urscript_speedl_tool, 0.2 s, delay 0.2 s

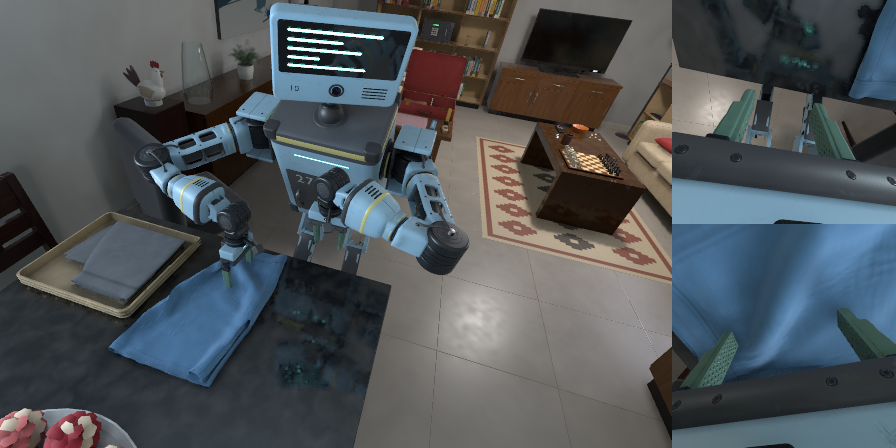R -227 800 779, 0 100 -1, -32 -1 -95, 110. L 41 661 786, 4 99 10, -95 0 31, 60. Base. Camera 1610, 6 60 80, 100 -10 0

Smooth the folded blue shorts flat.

speedl(in_tool([-0.002, -0.001, 0.022, 0.00, 0.00, 0.00]), a=5) # right
rq_move(0) # right
speedl(in_tool([0.000, 0.000, 0.000, 0.00, 0.00, 0.00]), a=5) # left
rq_move(115) # left
set_base([0.000, 0.000, 0.00])
